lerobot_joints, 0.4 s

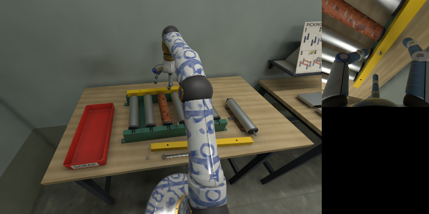R joints 1 40 5 46 -3 95 3, 620 11 134, -1 0 -100, 100 -1 -1, 104, tips 0 -26 147, 66 38 147, -66 39 146. Torso joints 347. Base. Camera 21 139 555, 71 -10 -70, -14 -99 0
{"j1.pos": 1.3, "j2.pos": 39.9, "j3.pos": 5.5, "j4.pos": 45.6, "j5.pos": -3.5, "j6.pos": 95.4, "j7.pos": 3.2, "grip.pos": 73, "thumb_x.pos": 0.0, "thumb_y.pos": -26.3, "thumb_z.pos": 146.7, "index_x.pos": 66.2, "index_y.pos": 37.9, "index_z.pos": 147.0, "middle_x.pos": -66.2, "middle_y.pos": 38.7, "middle_z.pos": 146.5, "t1.pos": 347.4, "forward.pos": 0.0, "left.pos": 0.0, "turn_left.pos": 0.0}

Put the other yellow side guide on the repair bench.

{"j1.pos": 1.1, "j2.pos": 40.7, "j3.pos": 5.4, "j4.pos": 44.2, "j5.pos": -3.5, "j6.pos": 95.6, "j7.pos": 3.3, "grip.pos": 73, "thumb_x.pos": 0.0, "thumb_y.pos": -26.0, "thumb_z.pos": 147.0, "index_x.pos": 66.3, "index_y.pos": 38.0, "index_z.pos": 147.0, "middle_x.pos": -66.3, "middle_y.pos": 38.7, "middle_z.pos": 146.4, "t1.pos": 347.4, "forward.pos": 0.0, "left.pos": -0.1, "turn_left.pos": 0.0}
